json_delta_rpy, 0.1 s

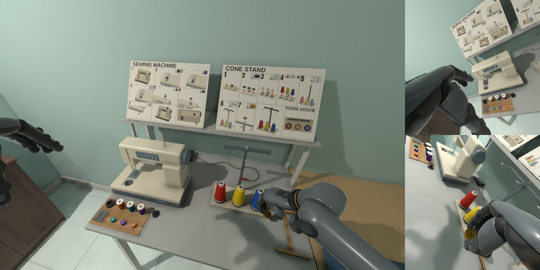R 433 -255 184, -1 -2 -100, 88 48 -1, 19, tips 17 29 123, 25 66 125, 6 63 124, -13 42 57. L 359 299 518, 6 -4 -100, -100 -7 -5, 96, tips 17 13 122, 29 -106 123, 6 -107 125, -18 -107 121. Base. Head -3 34. Camera 138 -5 729, 83 -4 -56, -5 -100 0

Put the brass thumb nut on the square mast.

{"right": {"position": {"x": 12.9, "y": 7.7, "z": 18.7}, "rotation": {"roll": 0.4, "pitch": -0.5, "yaw": -1.8}, "grip": 0.05}}
